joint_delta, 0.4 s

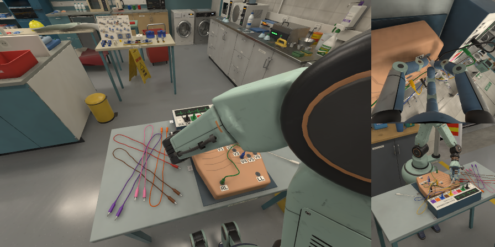R joints -28 7 132 -85 48 123, 427 45 91, 59 -46 -66, 64 -23 73, 11, tips 0 -20 147, 7 6 145, -11 1 145. Torso joints 186. Base. Head -13 46. Camera 56 192 587, 68 -16 -72, -22 -97 0

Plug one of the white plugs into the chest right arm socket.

R500506503493498510490t500500500i488494493m516498492 B500500500 E500500
